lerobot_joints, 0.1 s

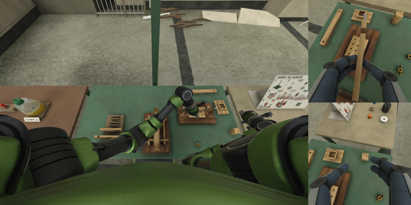R joints 65 -9 137 36 -91 98, 303 -560 242, 16 -50 -85, -95 -31 0, 50, tips 0 -34 146, 12 33 147, -12 33 147. L joints -49 21 92 43 -99 66, 396 -282 190, 24 -46 -85, -95 -29 -11, 6, tips 0 12 145, 12 -11 146, -12 -11 146. Torso joints 708. Base. Head 0 62. Camera 97 -2 875, 47 0 -88, 0 -100 0
{"right_j1.pos": 64.6, "right_j2.pos": -8.9, "right_j3.pos": 136.5, "right_j4.pos": 35.8, "right_j5.pos": -90.7, "right_j6.pos": 98.2, "right_grip.pos": 39, "right_thumb_x.pos": 0.0, "right_thumb_y.pos": -33.8, "right_thumb_z.pos": 145.5, "right_index_x.pos": 11.5, "right_index_y.pos": 33.0, "right_index_z.pos": 146.6, "right_middle_x.pos": -11.5, "right_middle_y.pos": 33.0, "right_middle_z.pos": 146.6, "left_j1.pos": -49.0, "left_j2.pos": 20.9, "left_j3.pos": 91.5, "left_j4.pos": 43.4, "left_j5.pos": -98.9, "left_j6.pos": 65.6, "left_grip.pos": 5, "left_thumb_x.pos": 0.0, "left_thumb_y.pos": 12.0, "left_thumb_z.pos": 144.8, "left_index_x.pos": 11.5, "left_index_y.pos": -11.1, "left_index_z.pos": 145.8, "left_middle_x.pos": -11.5, "left_middle_y.pos": -11.0, "left_middle_z.pos": 146.2, "t1.pos": 708.0, "forward.pos": 0.0, "left.pos": 0.0, "turn_left.pos": 0.0, "pan.pos": 0.1, "tilt.pos": 61.9}

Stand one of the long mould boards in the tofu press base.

{"right_j1.pos": 64.6, "right_j2.pos": -9.0, "right_j3.pos": 136.6, "right_j4.pos": 35.9, "right_j5.pos": -90.7, "right_j6.pos": 98.2, "right_grip.pos": 40, "right_thumb_x.pos": 0.0, "right_thumb_y.pos": -34.3, "right_thumb_z.pos": 145.1, "right_index_x.pos": 11.5, "right_index_y.pos": 33.4, "right_index_z.pos": 146.3, "right_middle_x.pos": -11.5, "right_middle_y.pos": 33.4, "right_middle_z.pos": 146.3, "left_j1.pos": -50.9, "left_j2.pos": 29.6, "left_j3.pos": 68.3, "left_j4.pos": 44.3, "left_j5.pos": -94.9, "left_j6.pos": 48.4, "left_grip.pos": 0, "left_thumb_x.pos": 0.0, "left_thumb_y.pos": -8.3, "left_thumb_z.pos": 135.3, "left_index_x.pos": 11.5, "left_index_y.pos": 6.5, "left_index_z.pos": 137.1, "left_middle_x.pos": -11.5, "left_middle_y.pos": 5.8, "left_middle_z.pos": 138.3, "t1.pos": 708.0, "forward.pos": 0.0, "left.pos": 0.0, "turn_left.pos": 0.0, "pan.pos": 0.1, "tilt.pos": 61.9}
